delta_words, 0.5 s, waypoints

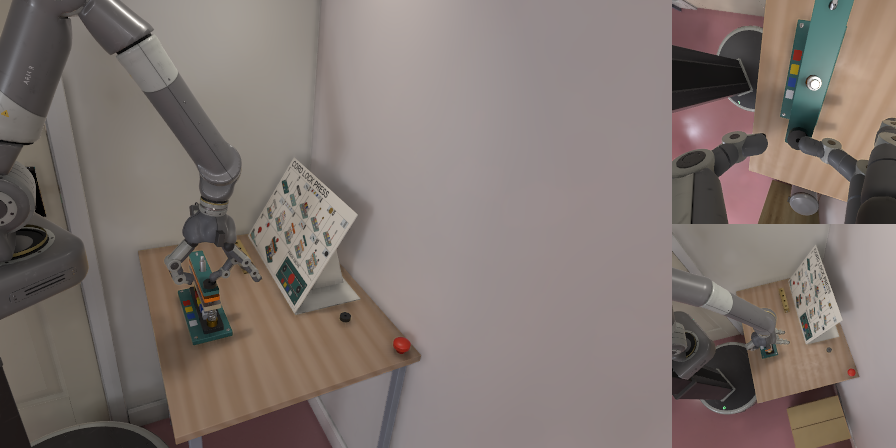R -258 603 830, -16 98 -11, 81 19 56, 37, tips 0 -32 158, 30 123 159, 0 28 160, -30 125 157. Base. Camera 1543, 4 46 89, 100 -9 0

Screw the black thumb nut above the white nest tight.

R right 10 down 2 away 6 tipaway 4 ccw 16 tipright 3 open 14t500500500i500502498m500513505r500500500 B500500500
